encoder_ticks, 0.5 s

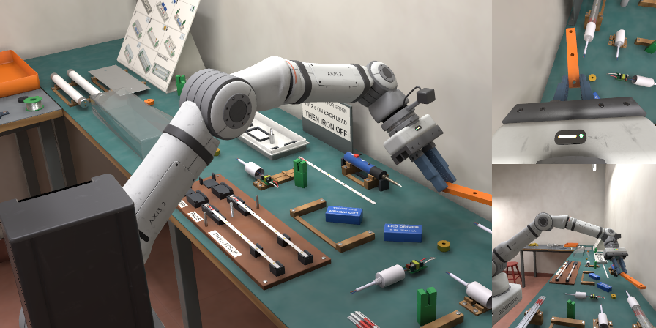R joints 76 46 61 -46 73 -83, 78 -714 110, -65 -24 -72, -36 93 0, 21. Torso joints 305. Base. Camera -873 108 761, 82 -37 -43, -44 -89 -8
2914,2574,2744,1523,2879,1106,21,305,0,0,2048

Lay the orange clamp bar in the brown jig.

2900,2533,2820,1508,2843,1118,0,305,0,0,2048
